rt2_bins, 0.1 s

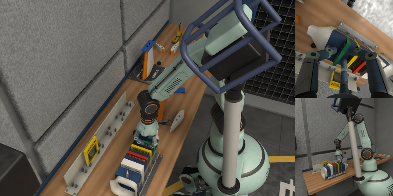R 263 171 155, 2 -2 -100, 0 100 -2, 33, tips 0 -29 146, 18 12 145, -19 12 146. Base. Camera -30 873 1148, 28 -67 -69, -92 -39 0

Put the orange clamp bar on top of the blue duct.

0 129 122 141 128 128 116 152 128 128 128 128 128 128 128 128 128 128 128 128
